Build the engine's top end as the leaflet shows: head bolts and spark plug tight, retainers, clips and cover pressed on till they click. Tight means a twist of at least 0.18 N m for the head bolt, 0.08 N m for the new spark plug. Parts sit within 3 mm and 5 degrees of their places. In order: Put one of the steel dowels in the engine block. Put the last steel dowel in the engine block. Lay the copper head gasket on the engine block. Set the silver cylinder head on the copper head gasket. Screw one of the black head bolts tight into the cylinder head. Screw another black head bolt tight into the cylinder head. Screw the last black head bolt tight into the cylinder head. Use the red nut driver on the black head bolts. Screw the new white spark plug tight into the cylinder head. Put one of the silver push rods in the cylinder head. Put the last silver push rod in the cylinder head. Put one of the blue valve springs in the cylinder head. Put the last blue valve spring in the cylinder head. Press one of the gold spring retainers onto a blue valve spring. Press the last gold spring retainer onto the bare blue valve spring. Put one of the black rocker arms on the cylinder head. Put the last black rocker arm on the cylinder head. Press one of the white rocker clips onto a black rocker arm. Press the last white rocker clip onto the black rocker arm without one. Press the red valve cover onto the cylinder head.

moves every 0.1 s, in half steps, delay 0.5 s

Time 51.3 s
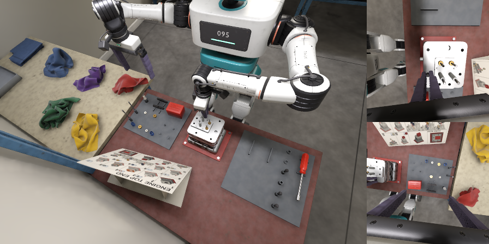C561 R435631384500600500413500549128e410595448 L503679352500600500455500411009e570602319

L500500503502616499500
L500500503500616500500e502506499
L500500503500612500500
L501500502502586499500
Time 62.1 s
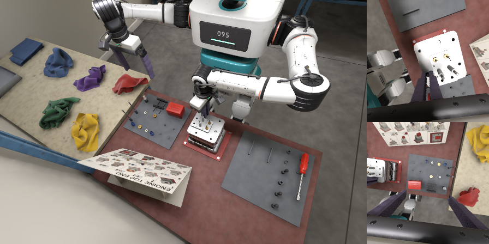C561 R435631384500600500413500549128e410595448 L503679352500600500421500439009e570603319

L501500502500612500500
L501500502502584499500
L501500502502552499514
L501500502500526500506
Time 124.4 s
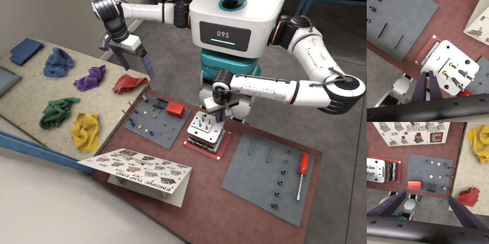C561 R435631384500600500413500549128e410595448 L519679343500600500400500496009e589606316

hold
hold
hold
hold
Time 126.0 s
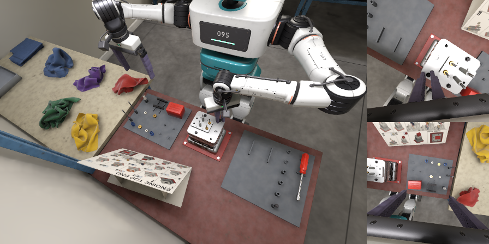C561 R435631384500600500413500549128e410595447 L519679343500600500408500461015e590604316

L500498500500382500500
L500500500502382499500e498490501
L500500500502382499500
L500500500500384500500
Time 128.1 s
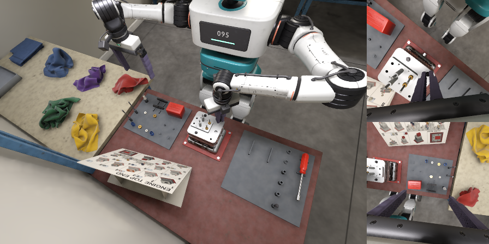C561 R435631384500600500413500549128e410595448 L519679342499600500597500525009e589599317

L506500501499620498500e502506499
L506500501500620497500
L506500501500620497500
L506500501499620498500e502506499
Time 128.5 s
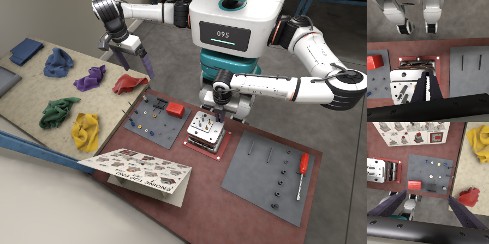C561 R435631384500600500413500549128e410595448 L519679342499600500581501441009e589601316

L504500499499620498500
L504500499499620498500
L506500498499620498500e500504500
L506500498499620498500
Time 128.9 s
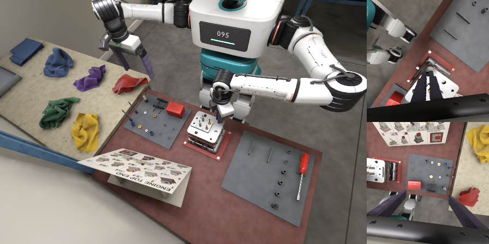C561 R435631384500600500413500549128e410595448 L519679343499600500516500401009e589602316

L506500498499620498500
L503500498499620498500e502502499
L503500498499620498500
L503500498499614498500
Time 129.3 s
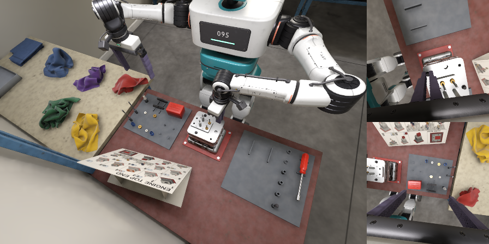C561 R435631384500600500413500549128e410595448 L519679343499600500425500434009e589604316

L503500498500586500500
L503500498500554500514
L503500498499526498506
hold
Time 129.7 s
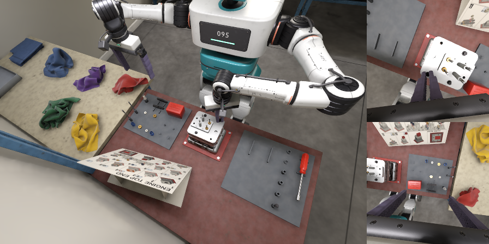C561 R435631384500600500413500549128e410595448 L519679343500600500402500518009e589605316

L502500499500502500500
hold
hold
L498500501500492500500
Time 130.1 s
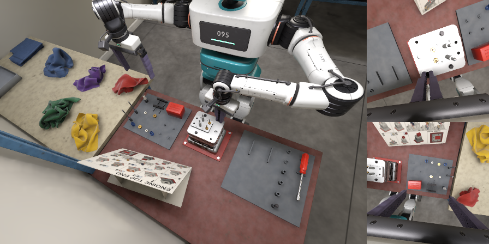C561 R435631384500600500413500549128e410595448 L519679343500600500426500567009e589607316

L500500500500450500500e498492501
L500500500500406500500
L500500500500386500500
L500500500500382500500e498492501
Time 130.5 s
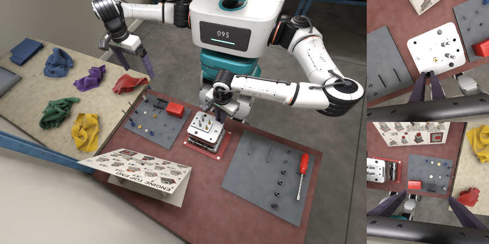C561 R435631384500600500413500549128e410595448 L520679342500600500427500568015e590607316

L500500500500382500500
L500500500500382500500
L500500500500382500500e498492501
L500500500500382500500
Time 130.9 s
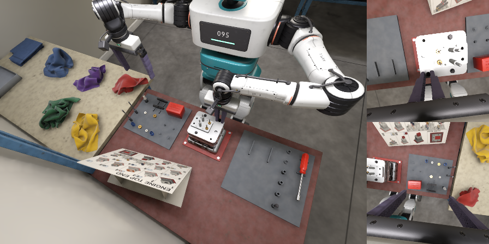C561 R435631384500600500413500549128e410595448 L519679343500600500404500527015e590606316

L500500500500384500500e497488502
L500500500500384500500
L500500500500382500500
L500500500502382499500e498492501
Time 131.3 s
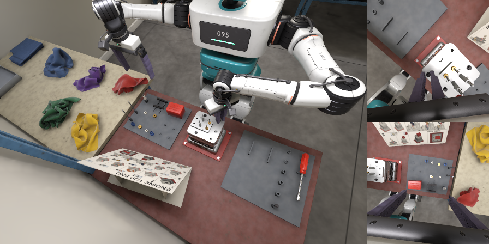C561 R435631384500600500413500549128e410595448 L519679343500600500419500441015e590604316

L500500500502382499500
L500500500500382500500
L500500500500382500500e503492500
L500500500500382500500
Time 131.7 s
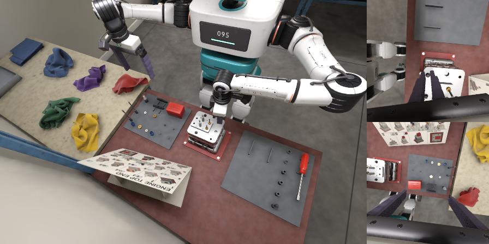C561 R435631384500600500413500549128e410595448 L519679343500600500495500400015e589603316

L500500500500382500500e501488502
L500500500500388500500
L500500500500416500500
L500500500500448500485
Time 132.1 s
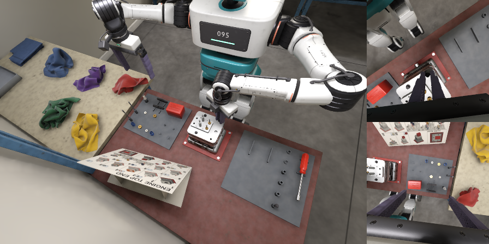C561 R435631384500600500413500549128e410595447 L519679343500600500575500434015e589601316

L500500500500476500500
hold
hold
hold
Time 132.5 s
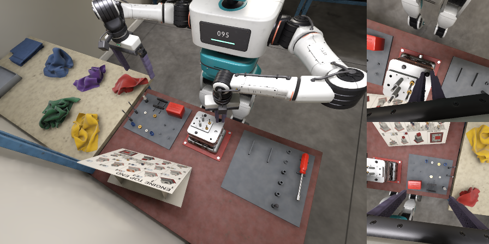C561 R435631384500600500413500549128e410595448 L519679343500600500599500513015e589599317

hold
hold
hold
L503500500500550500500e498498501
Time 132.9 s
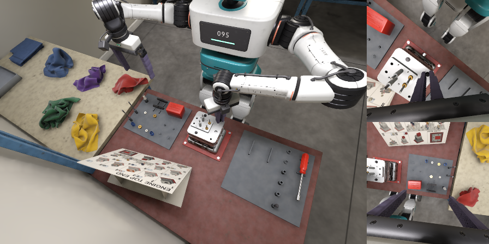C561 R435631384500600500413500549128e410595448 L519679342500600500596500529009e589599317

L503500500500600500500
L503500500500618500500
L504500502499618498500
L504500502499620498500e497506500
L504500502500620497500
L506500501500620497500
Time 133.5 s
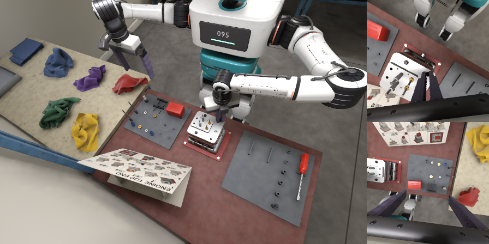C561 R435631384500600500413500549128e410595448 L519679342499600500600501493009e589599317

L506500501499620498500e502506499
L506500501499620498500
L506500501500620497500
L504500499500618497500e497504500
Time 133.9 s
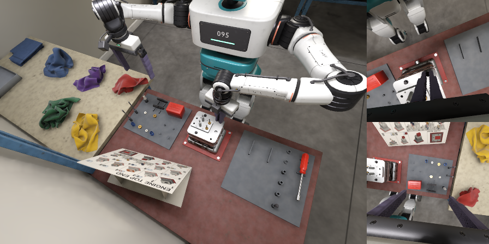C561 R435631384500600500413500549128e410595448 L519679343499600500557500418009e589602316

L504500499499618498500
L504500499499620498500
L506500498499620498500e500504500
L504500499500620500500
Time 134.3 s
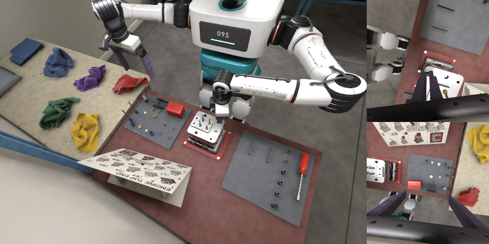C561 R435631384500600500413500549128e410595448 L519679343499600500471500404009e589604316

L504500499500620500500
L503500498499620498500e502502499
L503500498499614498500
L503500498500586500500
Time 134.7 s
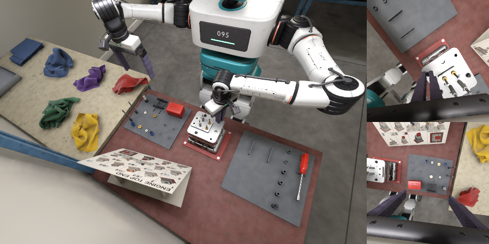C561 R435631384500600500413500549128e410595448 L519679343500600500407500463009e589605316

L503500498500554500515
L503500498499526498506
hold
L502500499
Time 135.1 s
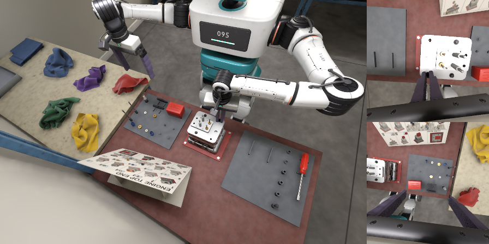C561 R435631384500600500413500549128e410595448 L519679343500600500412500548009e589606316

hold
hold
L500500500500492500500
L500500500500450500500
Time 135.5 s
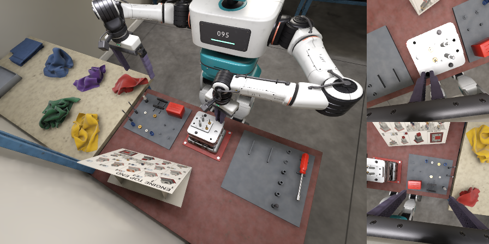C561 R435631384500600500413500549128e410595447 L519679343500600500427500569024e589607316

L500500500500406500500e503488500
L500500500500386500500
L500500500500382500500
L500500500500382500500
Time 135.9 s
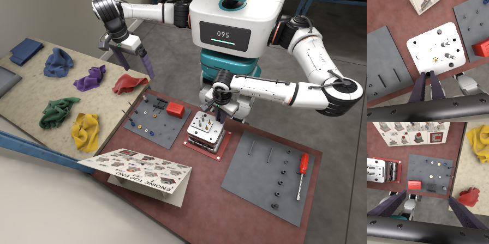C561 R435631384500600500413500549128e410595448 L519679343500600500425500567015e589607316

L500500500500382500500e498492501
L500500500500382500500
L500500500500382500500
L500500500500382500500e497488502
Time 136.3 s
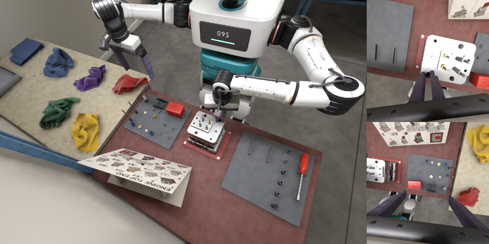C561 R435631384500600500413500549128e410595448 L519679343500600500400500505015e589605316

L500500500500384500500
L500500500500384500500
L500500500502382499500
L500500500502382499500e497488502
